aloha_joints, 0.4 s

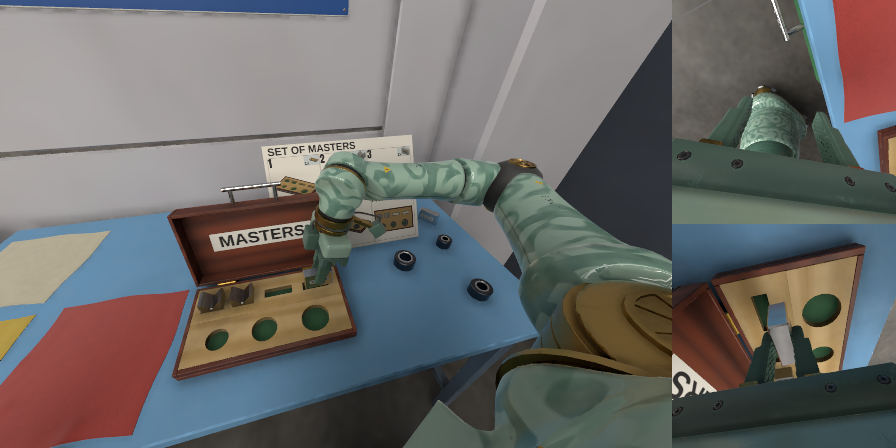R joints 95 62 -79 125 -120 97 -35, 453 -213 892, 9 23 -97, -93 37 1, 20. L joints 79 68 -56 131 -137 130 -135, 406 290 908, 1 -1 -100, 51 -86 1, 70. Torso joints 215. Base. Head -38 38. Camera 190 -53 1260, 62 -48 -62, -62 -79 0
[1.377, 1.182, -0.981, 2.291, -2.396, 2.262, -2.360, 0.63, 1.657, 1.077, -1.382, 2.182, -2.088, 1.692, -0.606, 0.18, 0.215, 0.000, 0.000, 0.000, -0.663, 0.664]

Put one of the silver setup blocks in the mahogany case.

[1.374, 1.182, -0.980, 2.292, -2.395, 2.259, -2.359, 0.63, 1.655, 0.824, -1.410, 1.986, -2.158, 1.689, -0.511, 0.09, 0.216, 0.000, 0.000, 0.000, -0.663, 0.664]
